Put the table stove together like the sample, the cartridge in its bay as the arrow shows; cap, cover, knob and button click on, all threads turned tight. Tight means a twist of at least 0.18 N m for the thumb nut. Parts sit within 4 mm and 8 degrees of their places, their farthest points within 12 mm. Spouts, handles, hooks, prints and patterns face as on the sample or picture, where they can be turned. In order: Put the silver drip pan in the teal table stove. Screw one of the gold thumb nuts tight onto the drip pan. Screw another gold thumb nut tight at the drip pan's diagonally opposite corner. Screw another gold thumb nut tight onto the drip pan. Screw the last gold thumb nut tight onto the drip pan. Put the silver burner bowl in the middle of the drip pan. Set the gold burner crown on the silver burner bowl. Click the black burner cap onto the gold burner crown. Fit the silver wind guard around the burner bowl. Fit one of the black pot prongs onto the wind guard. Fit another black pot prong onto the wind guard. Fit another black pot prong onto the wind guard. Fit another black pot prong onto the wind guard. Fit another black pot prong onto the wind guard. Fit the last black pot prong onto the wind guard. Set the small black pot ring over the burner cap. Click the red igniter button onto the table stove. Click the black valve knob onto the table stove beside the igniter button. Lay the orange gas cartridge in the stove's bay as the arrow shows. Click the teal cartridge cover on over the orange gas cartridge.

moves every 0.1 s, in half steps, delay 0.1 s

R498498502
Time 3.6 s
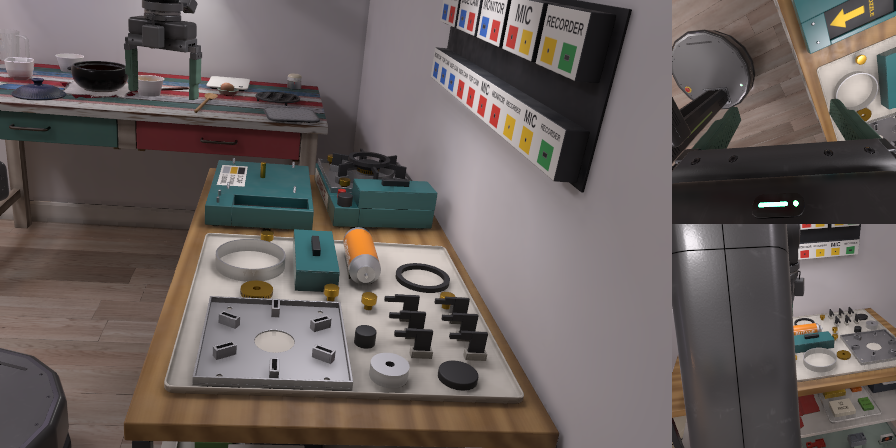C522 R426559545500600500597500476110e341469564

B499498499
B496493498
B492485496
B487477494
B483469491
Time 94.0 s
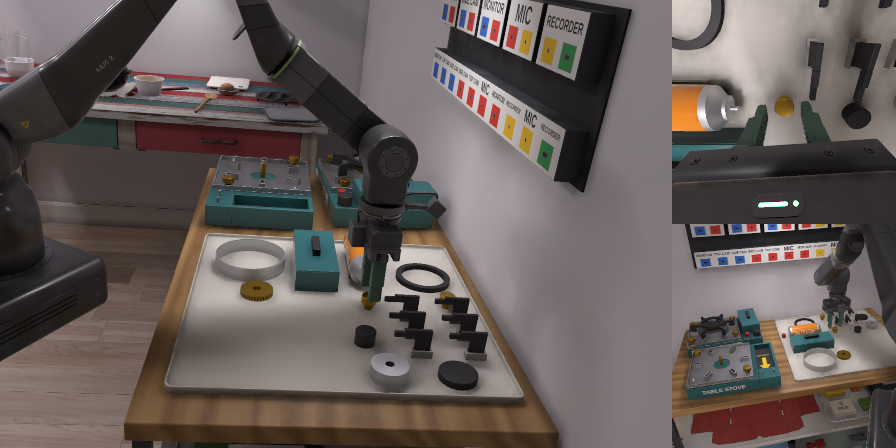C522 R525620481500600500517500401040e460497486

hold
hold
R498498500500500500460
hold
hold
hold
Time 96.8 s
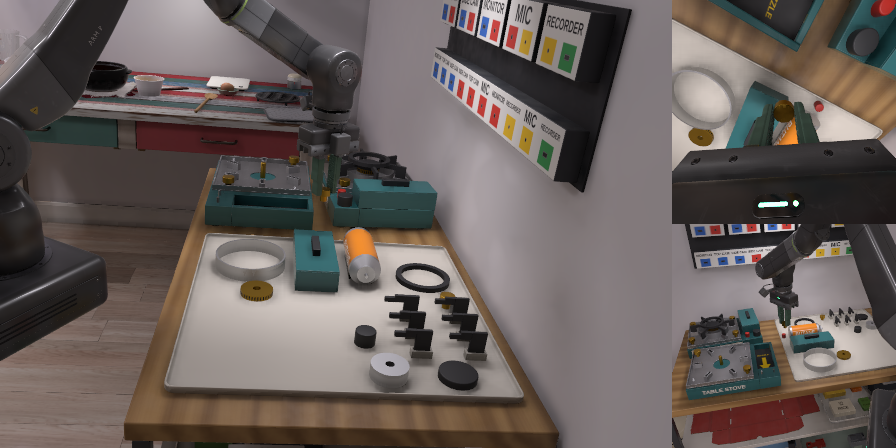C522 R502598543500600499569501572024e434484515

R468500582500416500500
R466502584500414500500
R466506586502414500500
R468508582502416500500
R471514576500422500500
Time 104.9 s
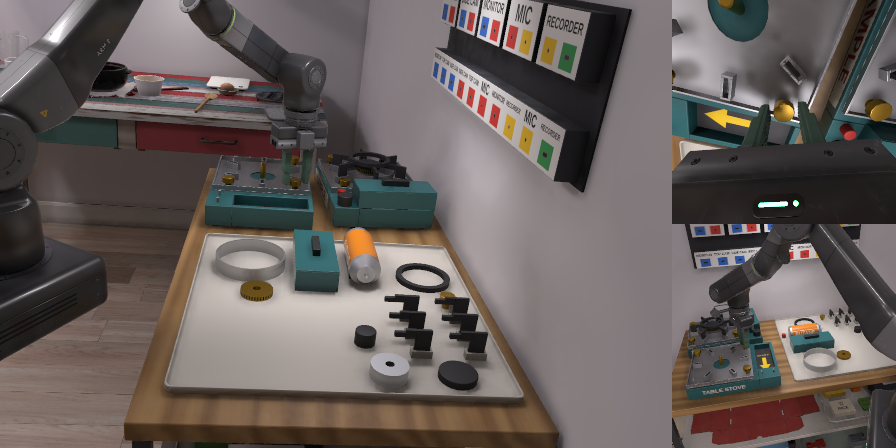C522 R489608579500600500579500562033e430494534

R498500500500380500500
R498498500500380500500
R498498498500380500500
R498498498500380500500
R498498498502386500467
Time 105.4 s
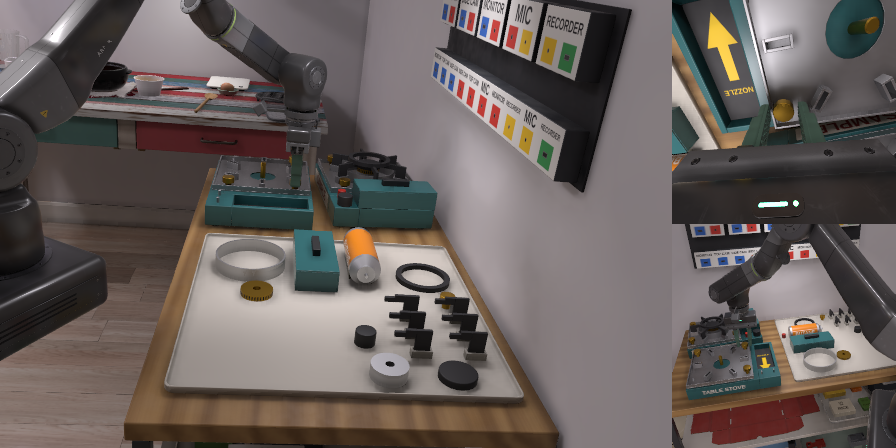C522 R489609579500600499479500598033e430494534

R498498500502428500500
R498498500500474500500
hold
hold
hold
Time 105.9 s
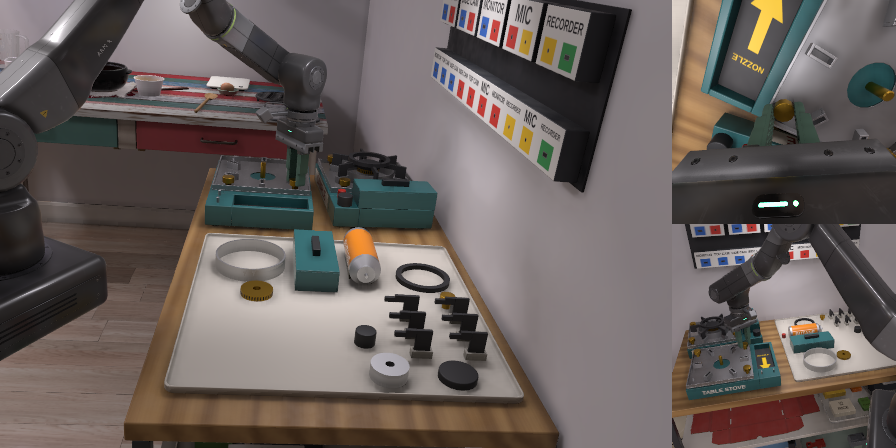C522 R489609579500600500440500580024e430494534

R498498498500508498500
R498498498500550498500
R498498498500596500500
R498498498500616500500
R498498500500620500500
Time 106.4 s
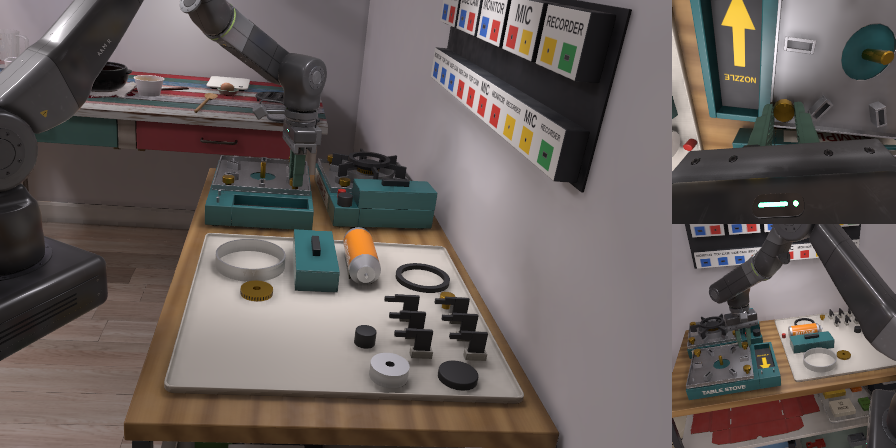C522 R489609579500600500494500600024e430494534

R498498500500620500500
R498498500500620500500
R498498500500620500500
R498498500500622500500
R498498500500622500500
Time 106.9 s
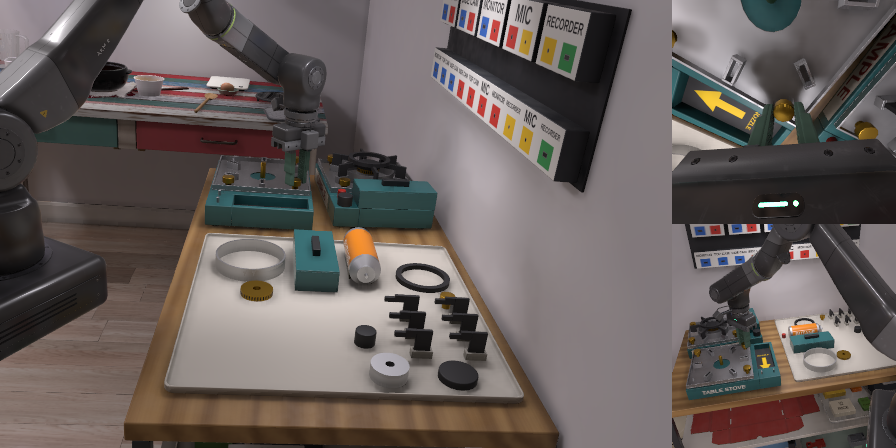C522 R489609579500600500587500549024e430494534

R498498500500620500500
R498498500500620500500
R500498500500620500500
R500498500500620500500
R500498500500622500500
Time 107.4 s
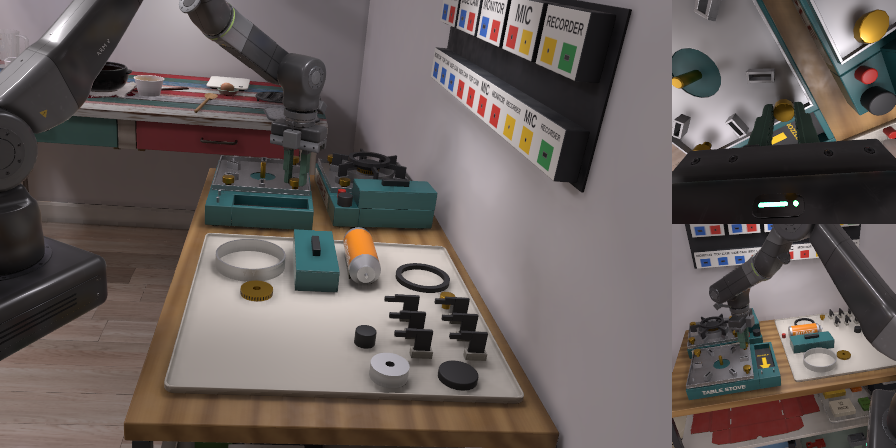C522 R489609579500600500582500443024e430494534

R500498500500622500500
R500498500500620500500
R500498500500620500500
R500498500500620498500
R500498500500620498500
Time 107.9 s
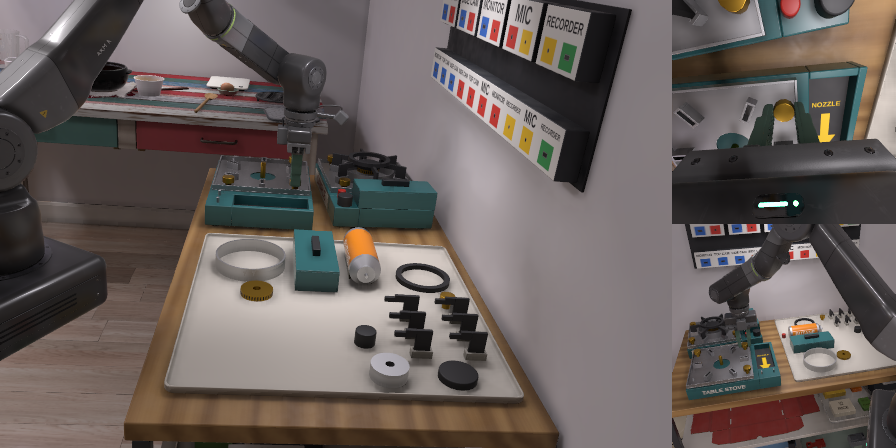C522 R489609579500600500485500401024e430494534

R500498500500622500500
R500498498500622500500
R500498498500620498500
R500498498500620500500
R500498498500622500500
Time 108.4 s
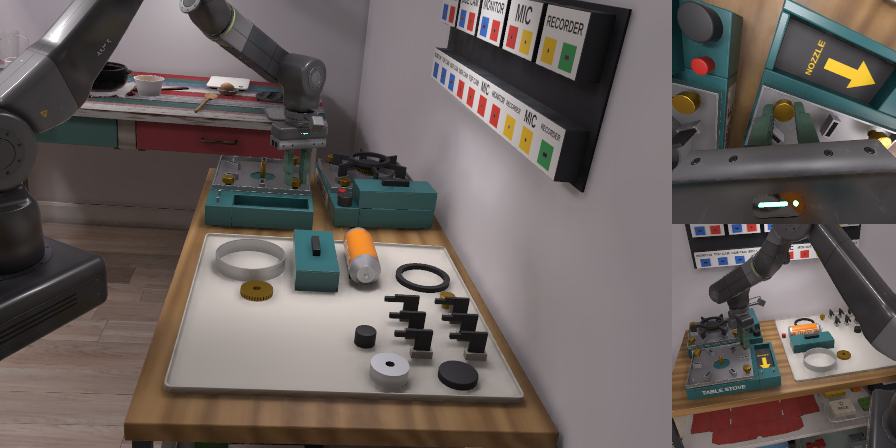C522 R489609580500600500404500471024e430494534

R500498498500622498500
R498498498500612500510
R498498498500570500509
R498498498498526500500
hold
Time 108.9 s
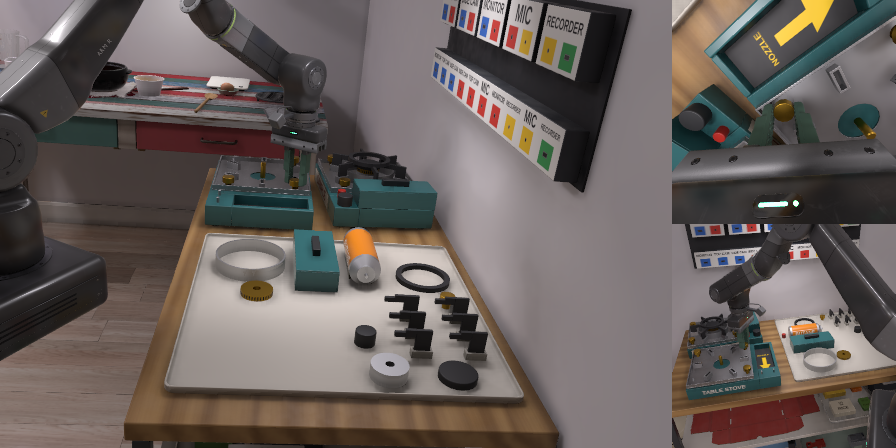C522 R489609579500600500411500545033e430494534

hold
hold
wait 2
R498498500500450500500
R498498500502400500500
R498500498502382500500
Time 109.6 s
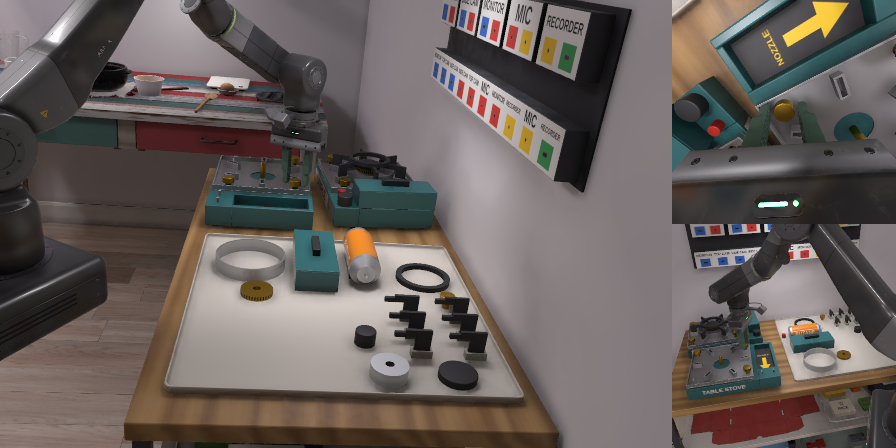C522 R489609580500600500401500511033e430494534

R498498498500380498500
R498498500500380498500
R498498500500380500500
R500498498500380500500
R500498498500378500500
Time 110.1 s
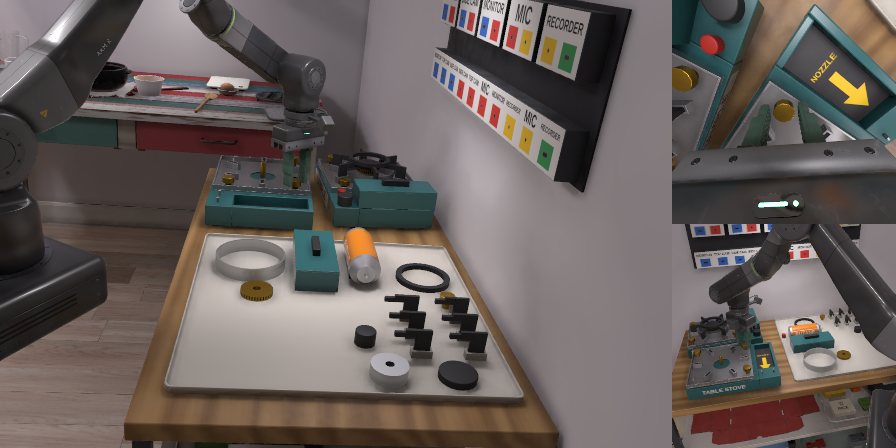C522 R489609579500600500446500416033e430494534

R498498500500378500500
R498498500500380500500
R498498500500380500500
R498498498500380500500
R498500498500380500500
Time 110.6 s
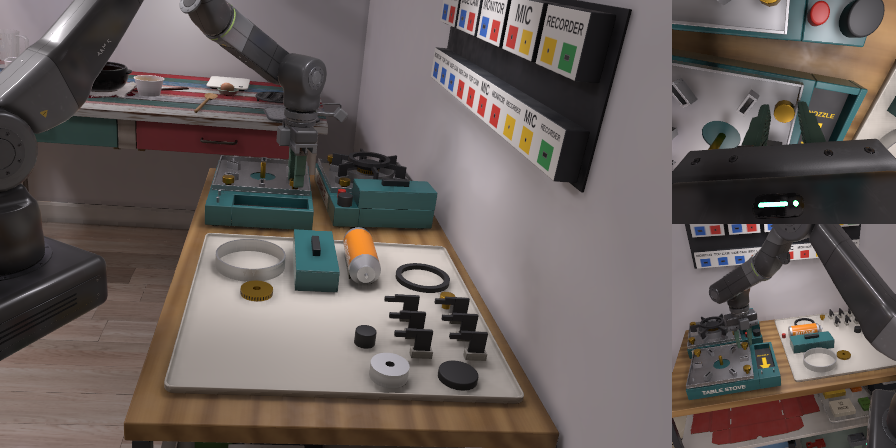C522 R489609579500600500553500415033e430494534

R498498498500380500500
R498498500500380500500
R498498500500378500500
R498500500500378498500
R498498498500380498500
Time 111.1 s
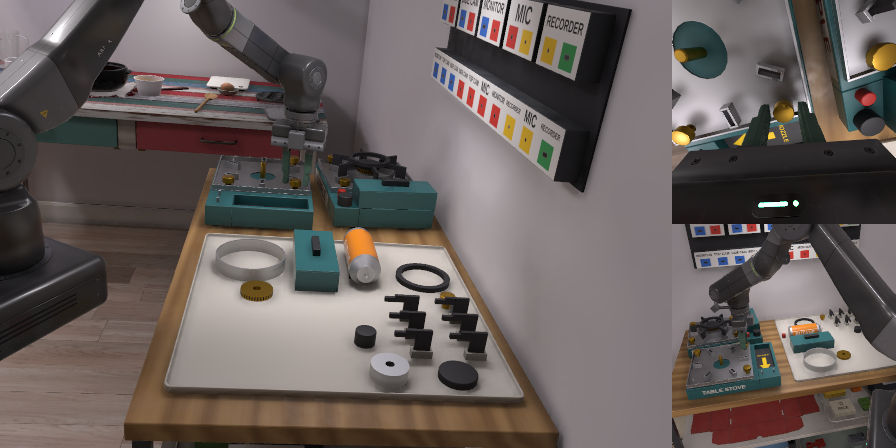C522 R489609580500600500599500511033e430494534

R498498498500380500500
R498498498500380500500
R498498500500380500500
R498498500500380500500
R498498500500380500500
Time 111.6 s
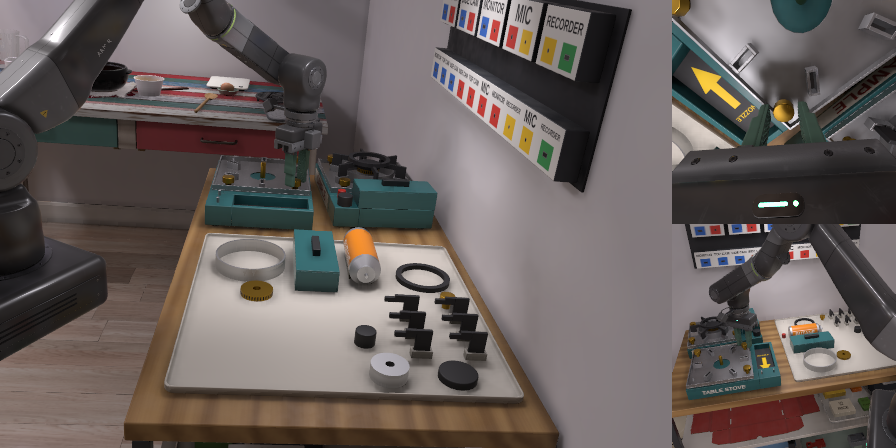C522 R489609580500600500534500594033e430494534

R498498498500378500500
R498498498500378500500
R498498498500388500467
R498498500502430500500
R498498500502474500500
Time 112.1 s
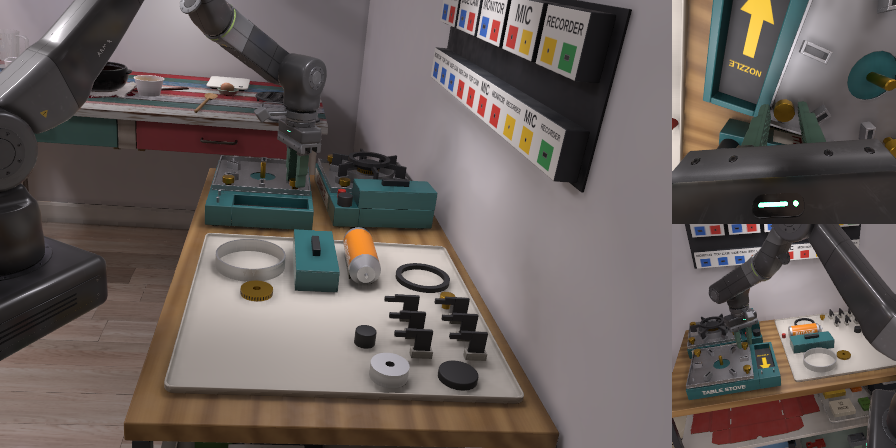C522 R489609579500600500441500581033e430494534

hold
hold
hold
R498498498500508500500
R498498498500550500500
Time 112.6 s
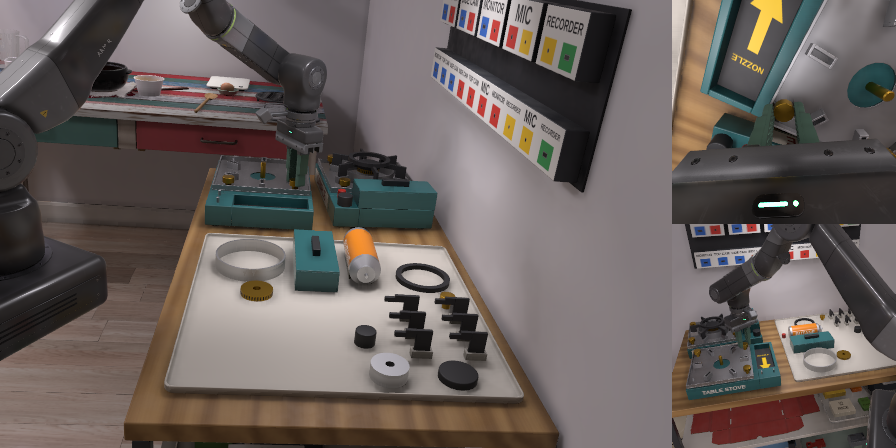C522 R489609579500600500441500581024e430494534

R498498498500596500500
R498498500498616500500
R498498500498620500500
R498498500500620500500
R498500500500620500500
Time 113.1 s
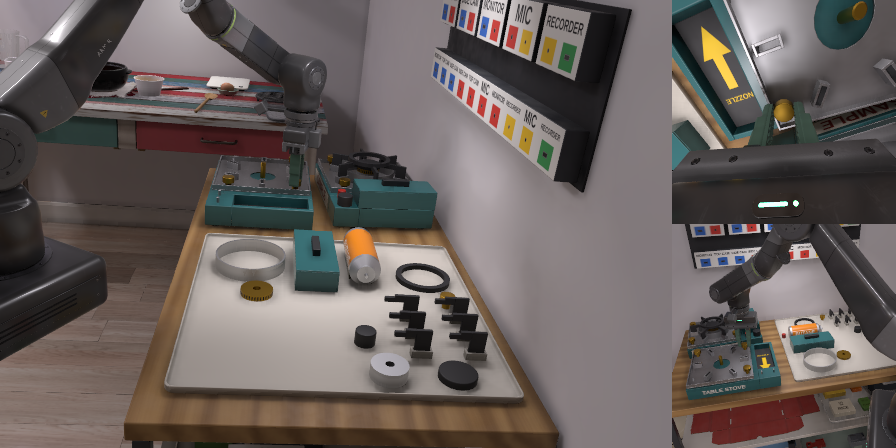C522 R489609579500600500537500593023e430494534

R498500500498620500500
R498500500498622500500
R498500500500622500500
R498498500500620500500
R498498500500620500500
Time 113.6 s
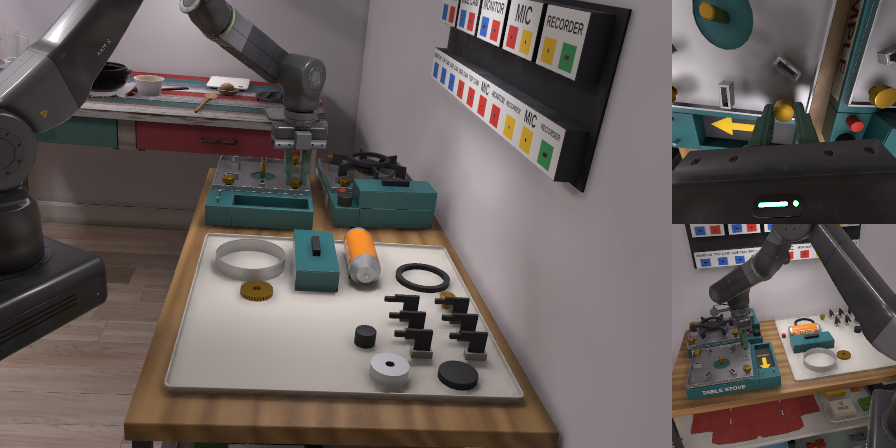C522 R489609579500600500600500507023e430494534

R500498500500620500500
R500500500502620500500
R500500500502622500500
R500498500500622500500
R500498500500620500500
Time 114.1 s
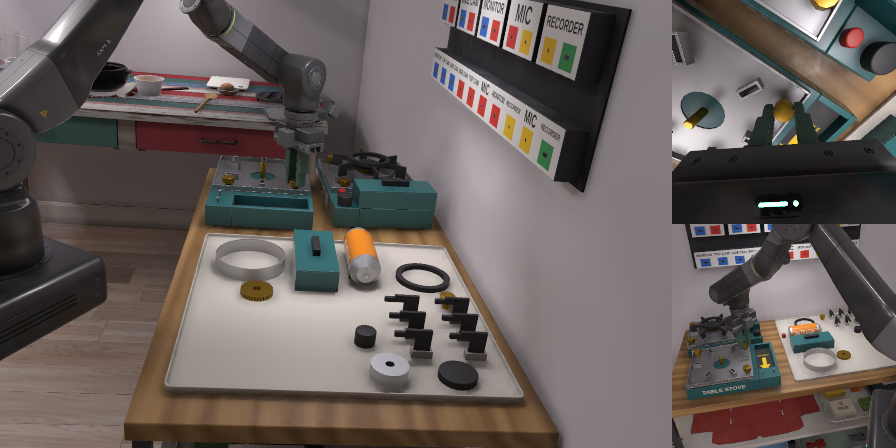C522 R489609579499600500549500413023e430494534

R500498500500620498500
R500498500500622498500
R500500500500622498500
R500500500500620498500
R500500498500620500500
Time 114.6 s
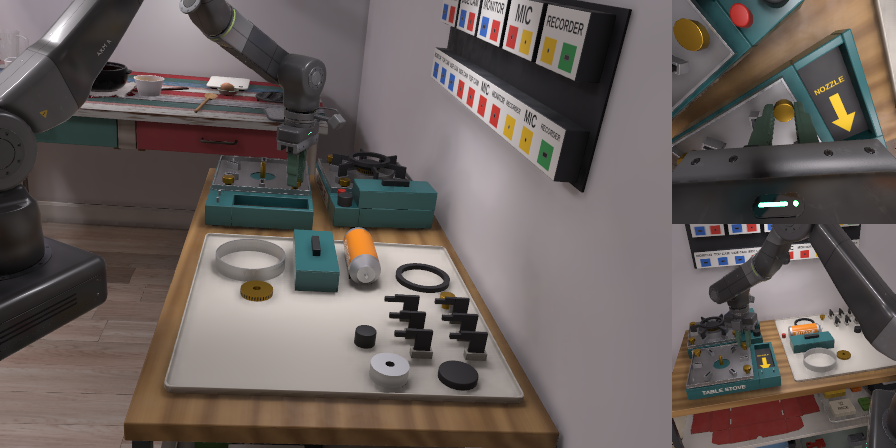C522 R489609579500600500443500418023e430494535

R500500498500620500500
R500500498500620500500
R500498498500622500500
R500498498500622500500
R498498498500612500510
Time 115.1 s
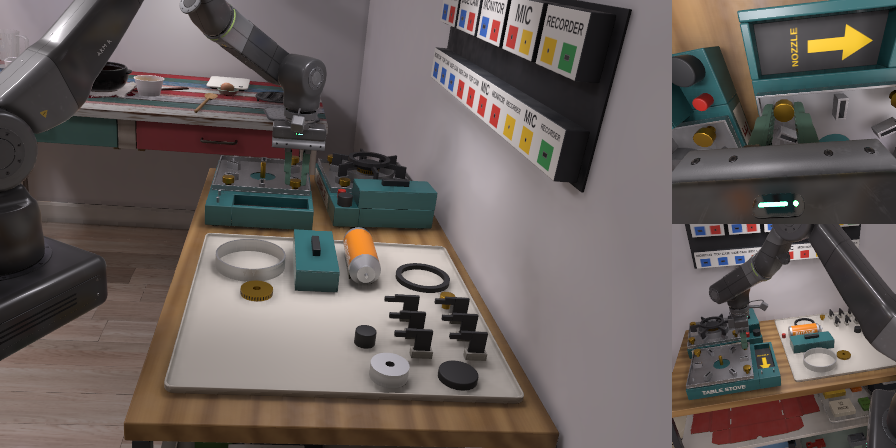C522 R489609579500600500401500515023e430494534

R498498498500570500500
R498498498500526500500
hold
hold
hold
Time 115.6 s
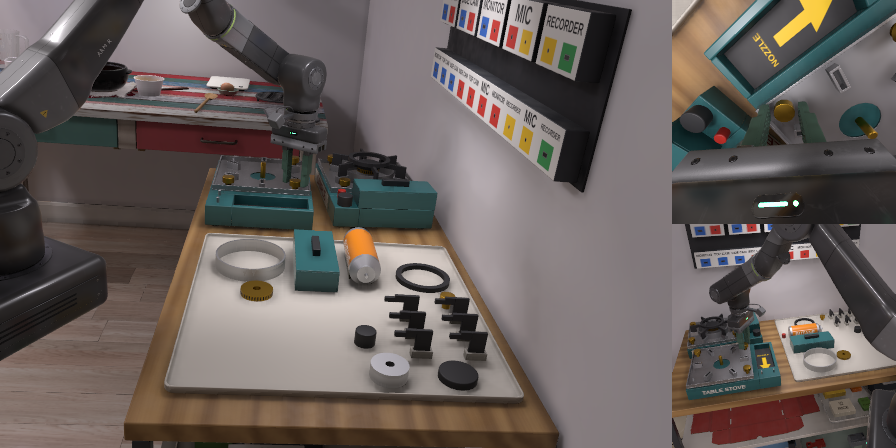C522 R489609579500600500411500545033e430494534

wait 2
R498500500500450500500
R498500500500400500500
R498498500500382500500
R498498500500380500500
R498498498500380500500
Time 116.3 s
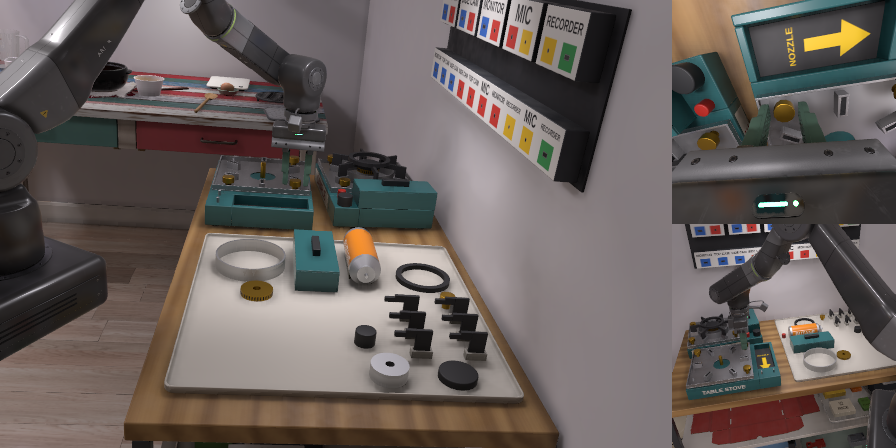C522 R489609579500600500402500478033e430494534

R498498498500380500500
R498498498500380500500
R498498500500380500500
R498498500500378500500
R498498500500378500500
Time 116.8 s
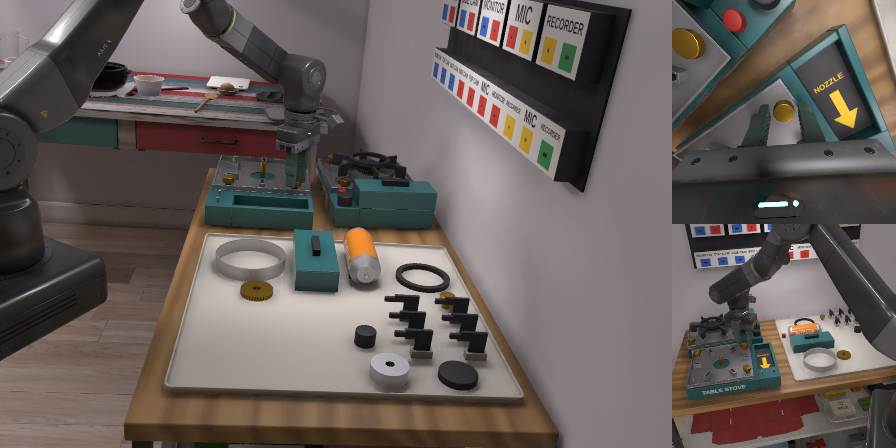C522 R489609579500600500477500403033e430494535

R498498498500380500500
R498498498500380500500
R500498498500380500500
R500498500500380500500
R498500500500380500500
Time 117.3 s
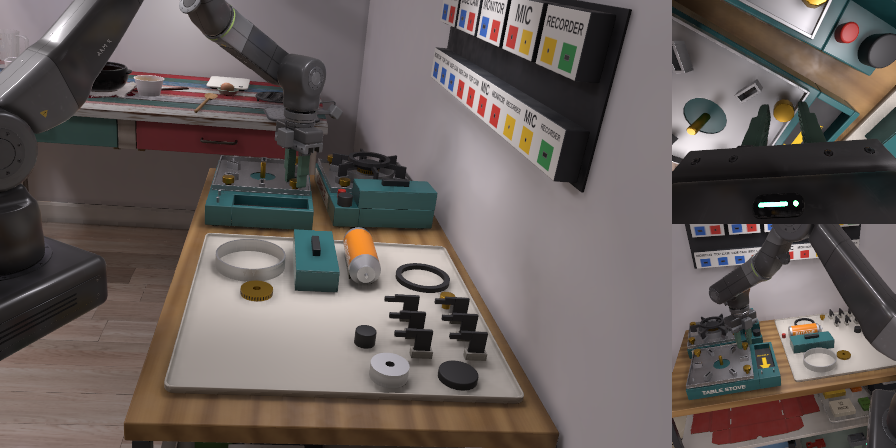C522 R489609579500600500578500437033e430494534

R498500500500380500500
R498498498500380500500
R498498498500378500500
R498498498500378500500
R498498500500380500500
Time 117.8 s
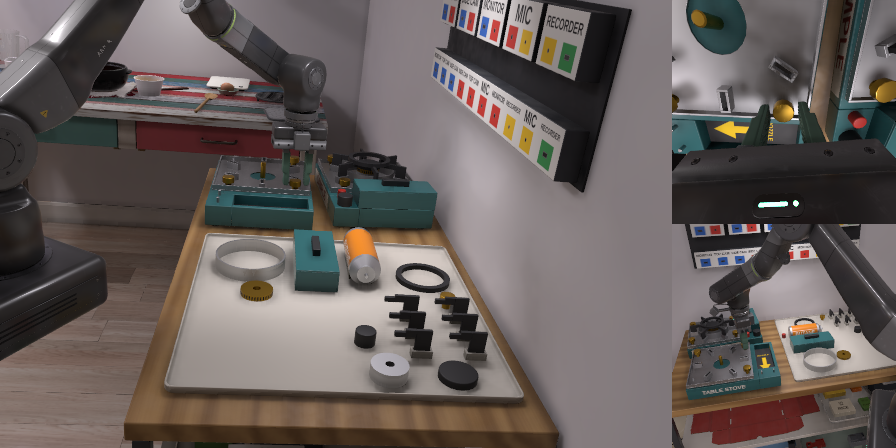C522 R489609579500600500590500543033e430494534

R498498500500380500500
R498498500500380500500
R498498498500380500500
R498498498500380500500
R498498500500380500500
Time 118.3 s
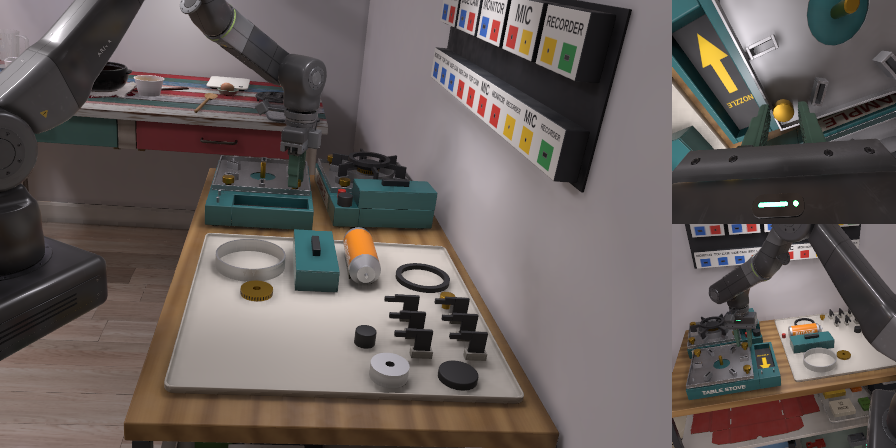C522 R489609579500600500501500600033e430494534

R498498500502388500467
R498498498502428500500
R498498498
R498498500500496500500
hold
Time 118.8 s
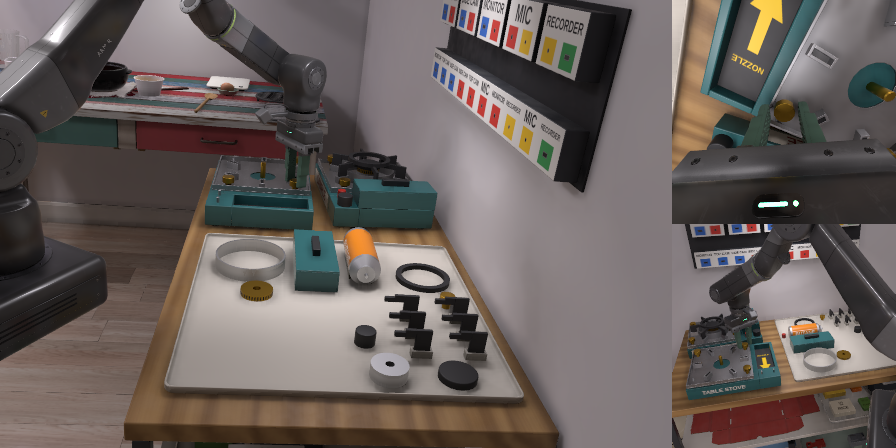C522 R489609579500600500440500580025e430494534

hold
R498498500500508500500
R498498500500550500500
R498500500500594500500
R498500500500616500500
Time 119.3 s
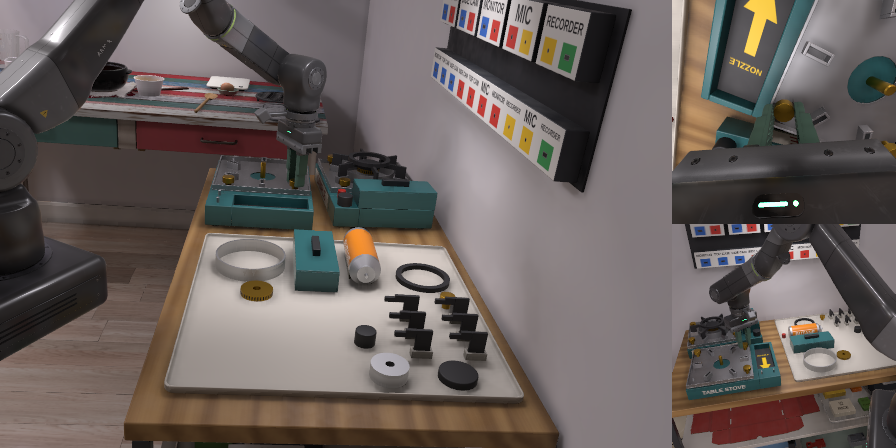C522 R489609579500600500462500592024e430494534

R498498500498620500500
R498498500498620500500
R498500500500620500500
R498500500500622500500
R498500500500622500500
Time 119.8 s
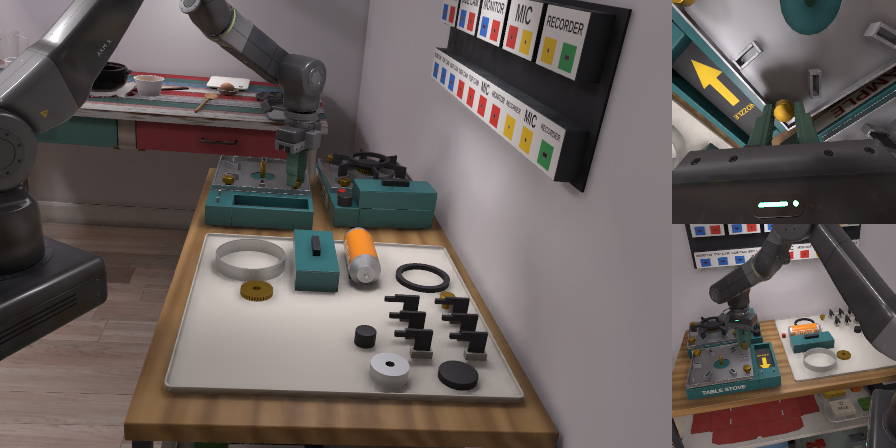C522 R489609579500600500566500575024e430494534

R498500500500620500500
R498500500500620500500
R498500500500620500500
R500500500500622500500
R500500500500622500500
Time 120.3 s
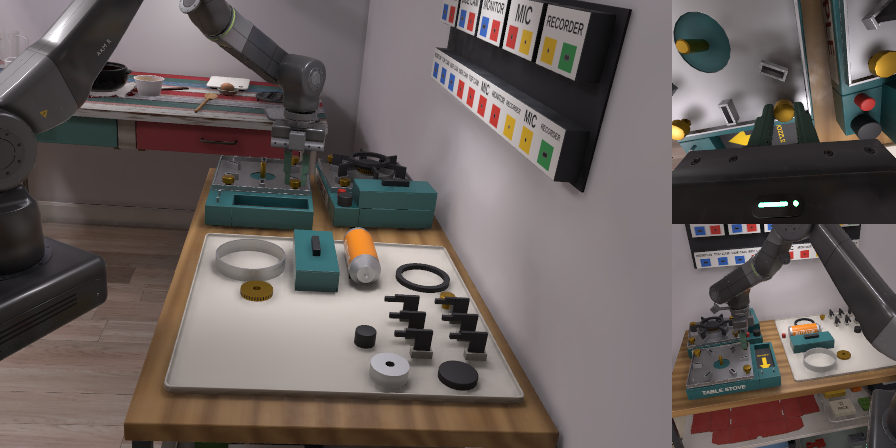C522 R489609579500600500596500474024e430494534

R500500500500620500500
R500500500500620500500
R500500500500620500500
R500500500500622500500
R500500500500622500500
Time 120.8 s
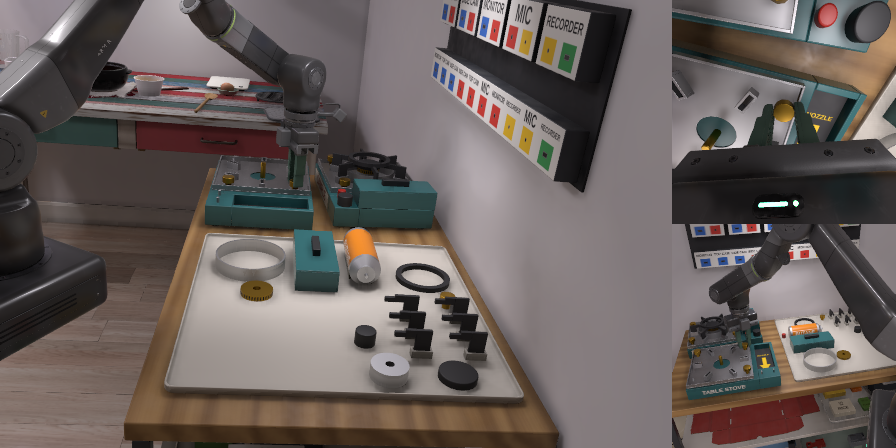C522 R489609579500600500518500402024e430494535

R500500500500620498500
R500500500500620498500
R500500500500620500500
R500500500500622500500
R500500500500622500500
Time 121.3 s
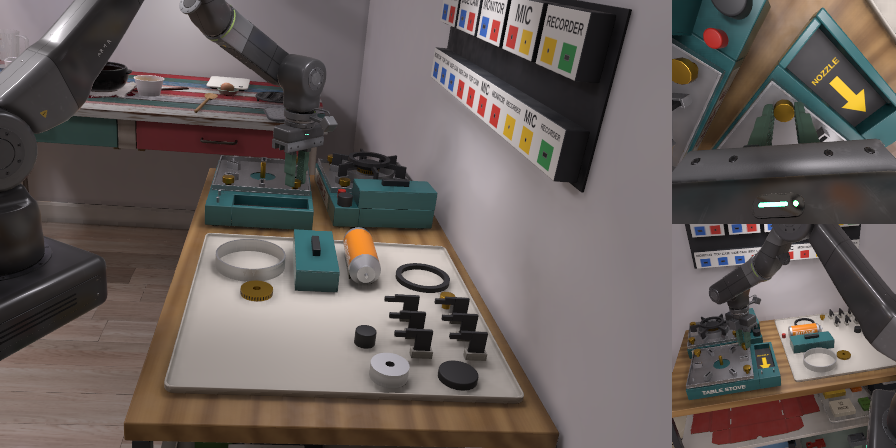C522 R489609579500600500419500441024e430495535

R500500500500620500500
R500500498500620500500
R500500498500612500510
R498498500500572500509
hold
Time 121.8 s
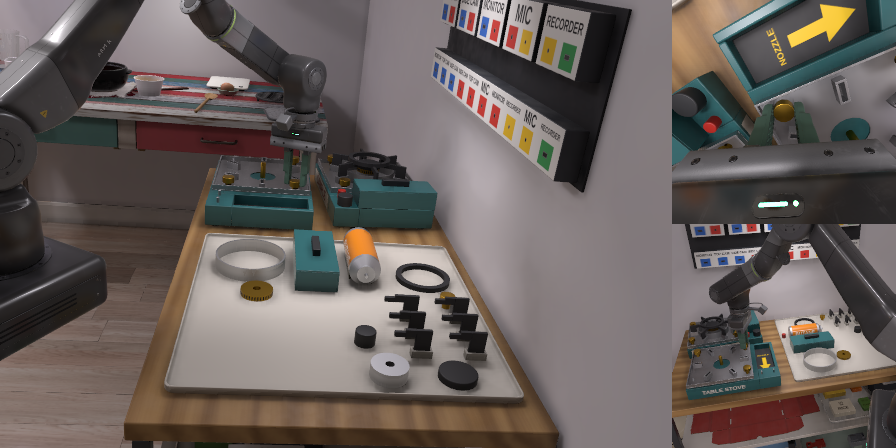C522 R489609579500600500409500541024e430494534

R498498500500504500500
hold
hold
R498500498500450498500
R498500498500400498500
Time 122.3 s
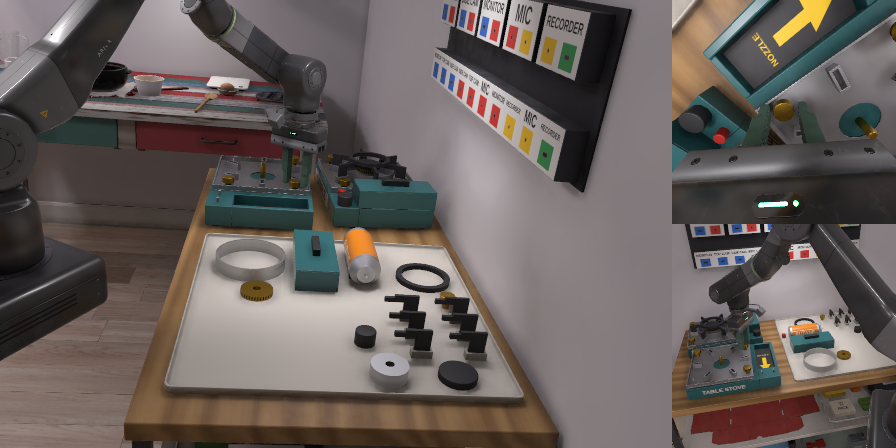C522 R489609579500600500405500533033e430494535

R498498498500380500500
R500498498500380500500
R500498500500380500500
R498498500500380500500
R498498500500380500500
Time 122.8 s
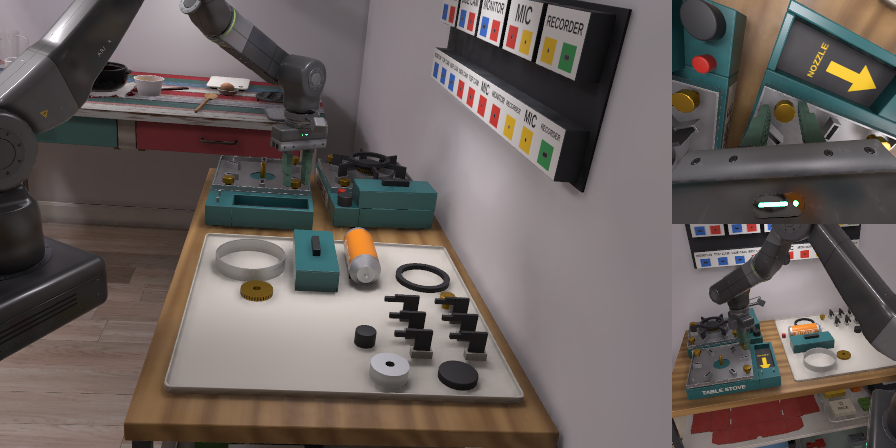C522 R489609580500600500429500430033e430494535

R498498498500380500500
R498498498500378500500
R498498498500378500500
R498498500500380500500
R498498500500380500500
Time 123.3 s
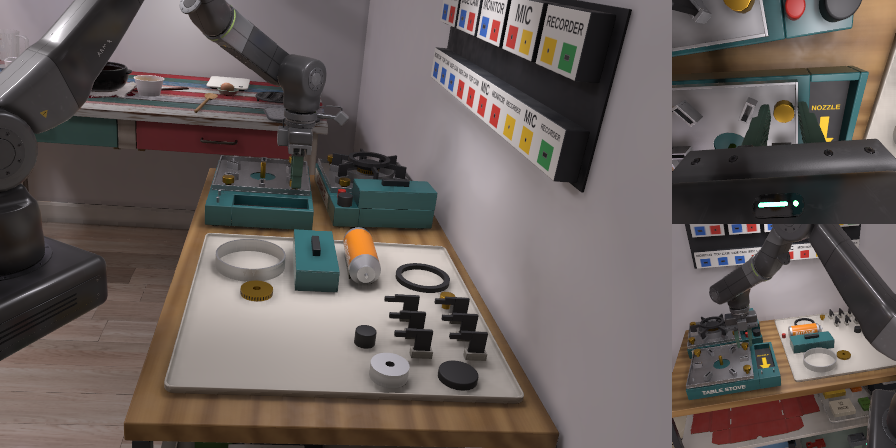C522 R489609579500600500533500406033e430494534

R498498500500380500500
R498498498500380500500
R498500498500380500500
R498500498500388500467
R498498500500428498500
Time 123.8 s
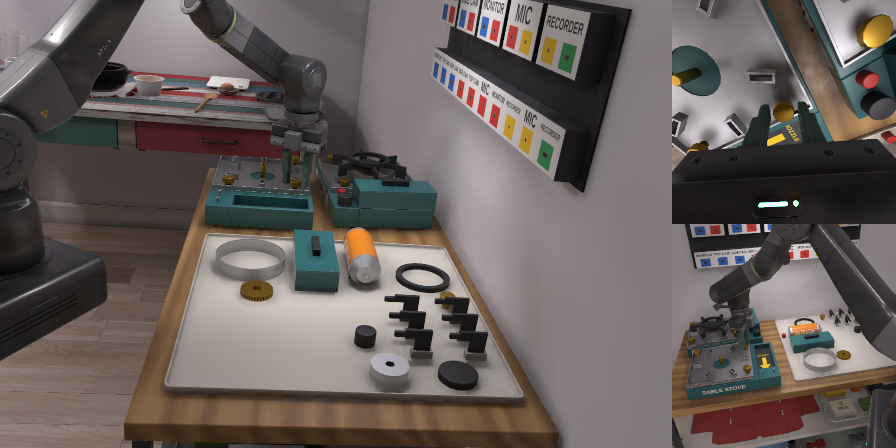C522 R489609579499600500599501486033e430495534

hold
R498498500500496500500
hold
hold
R498498498500508500500
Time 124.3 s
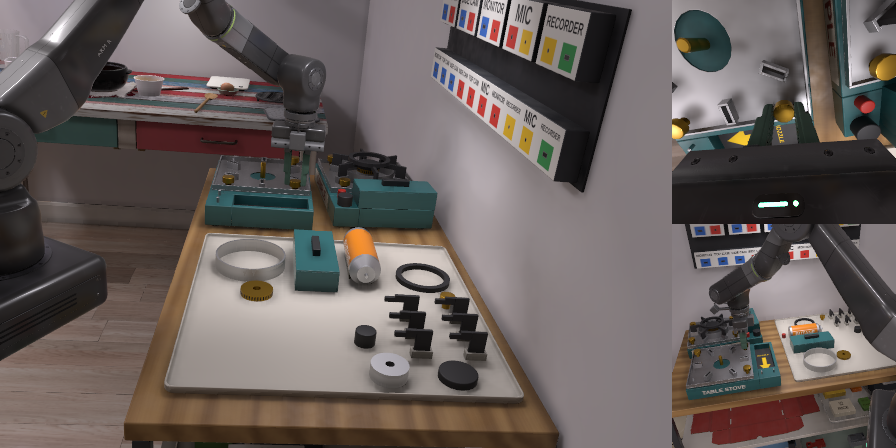C522 R489609579500600500600500498024e430494535

R498498498500544500500
R498498498500582500500
R498498498500600500500
R498498498500602500500
R498498498500604500500
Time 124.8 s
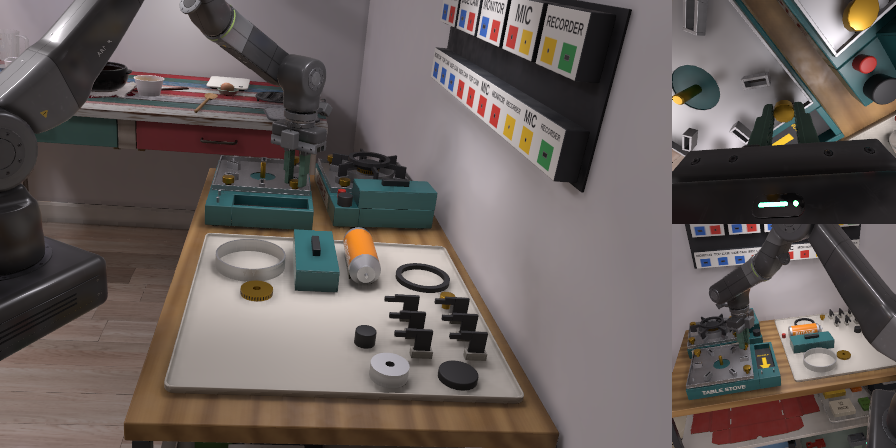C522 R489609579500600500575500434024e430494534

R498498498500604500500
R498498498500604500500
R498498500500604500500
R498498500500604500500
R498498500500604500500
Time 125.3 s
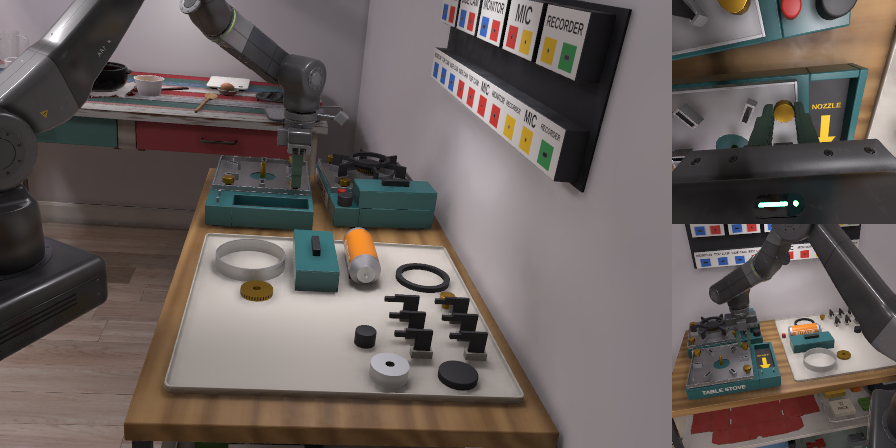C522 R489609579500600500488500401024e430494534

R498498500500604500500
R498498500500604500500
R498498500500606500500
R498498500500604500500
R498498500500596500500
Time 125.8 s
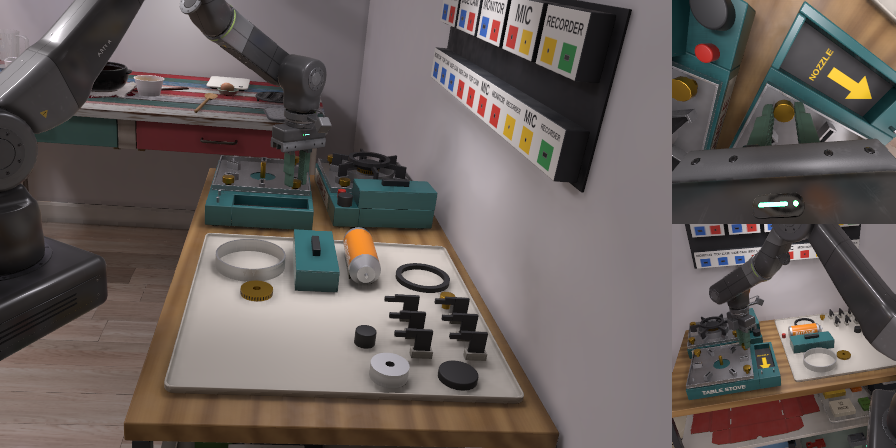C522 R489609579500600500412500452024e430494535

R500500500500586500500
R500500498500582498500
R500500498500582498500
R498500498500580500500
R498500500500574500500
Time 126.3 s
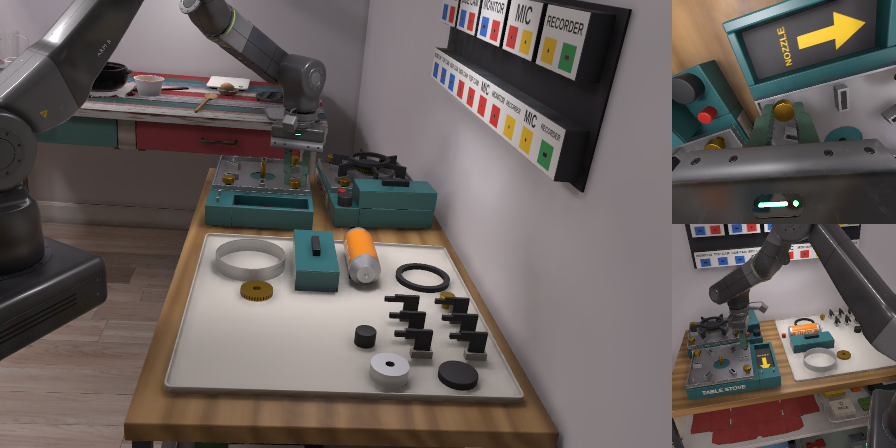C522 R489609579500600500403500525024e430494535

R498500498500548500500
R498500498500520500500
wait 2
R498500498500502500510
R498500498500502500509
hold
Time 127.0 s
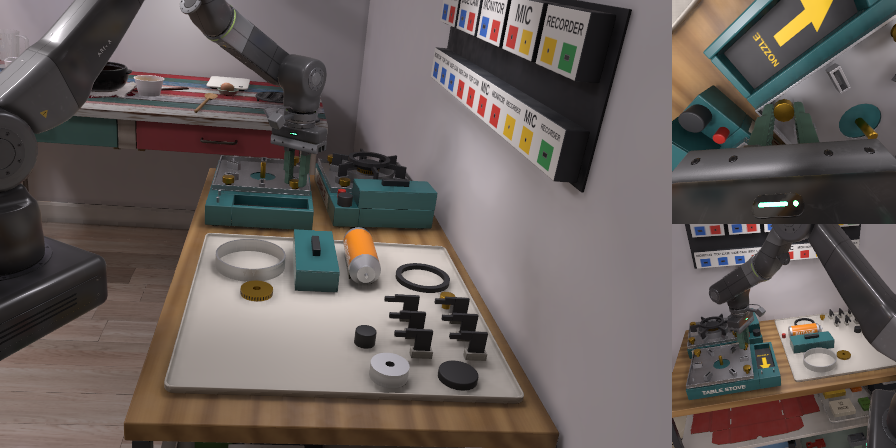C522 R489609579500600500411500545023e430494535

hold
hold
hold
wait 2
R500482498500498500500
R502470494500496500507
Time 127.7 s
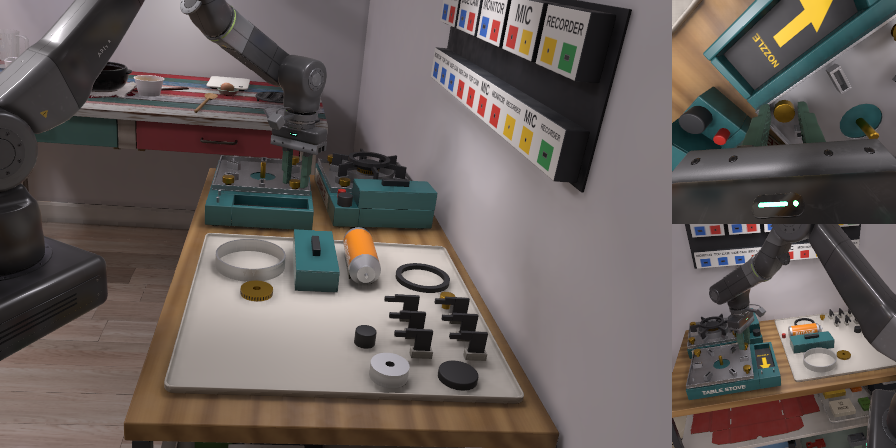C522 R489609579500600500411500545032e430494534

R513470479500484498500
R527476460500470498500
R544482437500454500500
R555486422500442500500
R564488412500434500500
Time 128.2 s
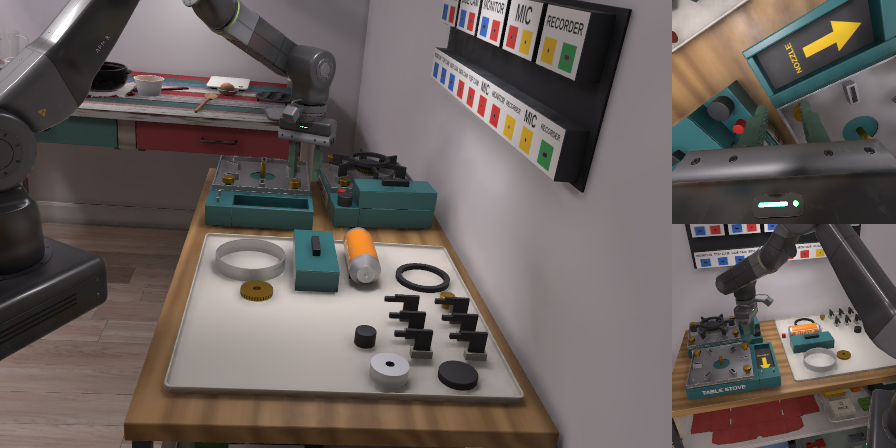C522 R497603569500600500402500520039e434491527

R566490408500430498500
R566494406500428498500
R564496406498428500500
R566498406498430500500
R566498408498430498500
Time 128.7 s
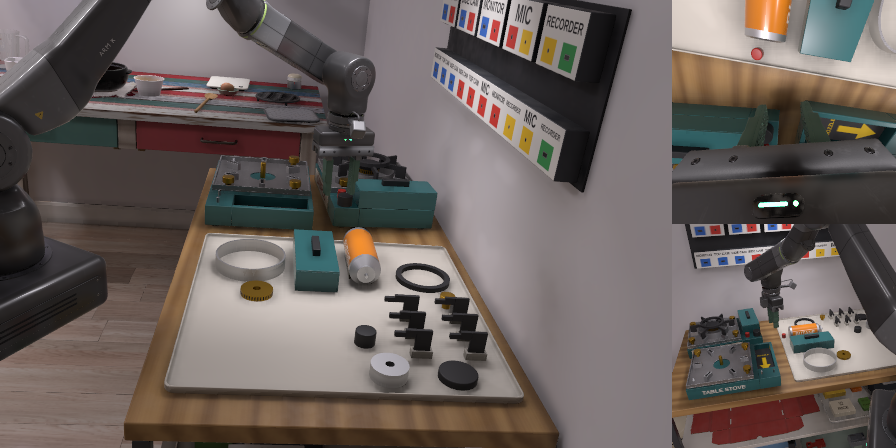C522 R515601545500600500410500456039e444492515

R566500406500428498500
R566502408500428498500
R566504406498430498500
R564506408498430498500
R564508408498430500500
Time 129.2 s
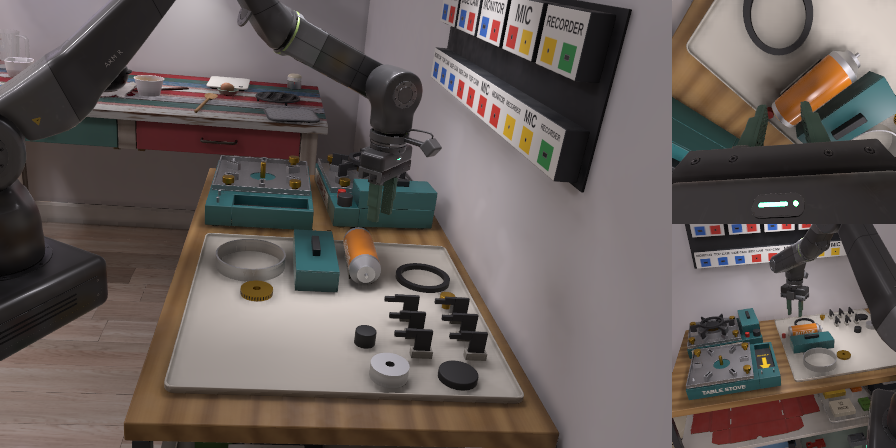C522 R534602520501600500456501410039e456497503

R564510408498428500500
R566514408498428498500
R564518408498432498500
R558526416498438498500
R549530429498446498500
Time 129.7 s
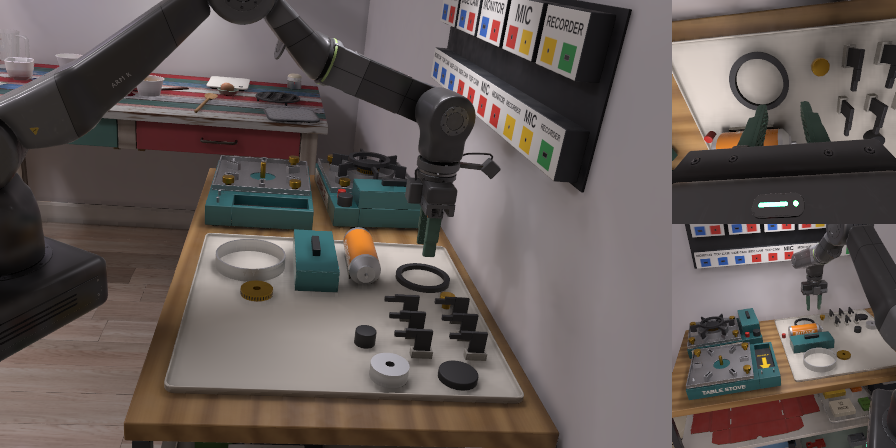C522 R552607495501600500518500402039e469510492

R533530454498462498500
R518528475500480498500
R505516490500492498500
hold
hold
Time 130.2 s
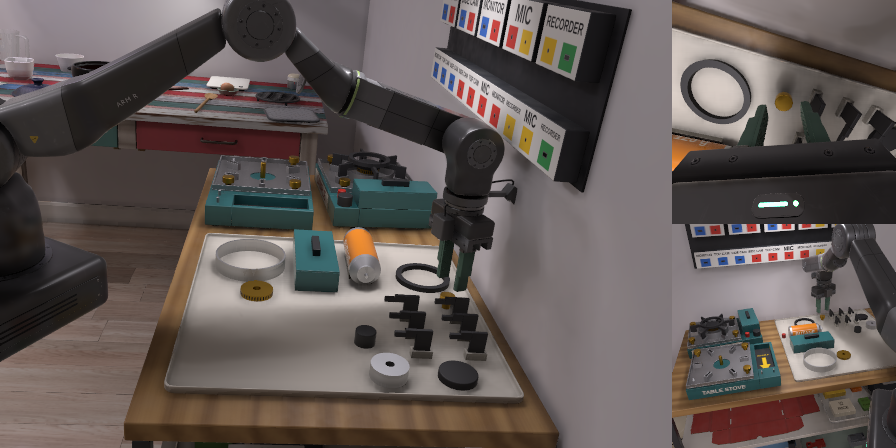C522 R559614487502600500542499409039e473517489

hold
hold
hold
R496514498
R496530498
R498538498
